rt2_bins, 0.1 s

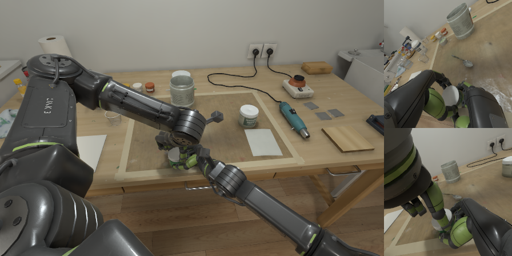R 373 346 801, -36 76 -54, 90 44 3, 29, tips 15 17 124, 15 76 125, 6 45 63, -10 43 56, -22 42 51. L 371 351 831, 0 -1 -100, -29 -96 1, 47, tips 16 -15 124, 24 -77 125, 6 -77 126, -10 -43 56, -22 -42 51. Camera 86 55 1311, 58 46 -67, 63 -78 0

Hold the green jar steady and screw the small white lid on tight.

0 128 128 128 128 128 128 216 128 128 128 128 128 128 128 128 128 128 128 128 128 128 128 128 128 128 128 128 106 169 128 128 128 128 128 128 128 128 128 128 128 128 128 128 128
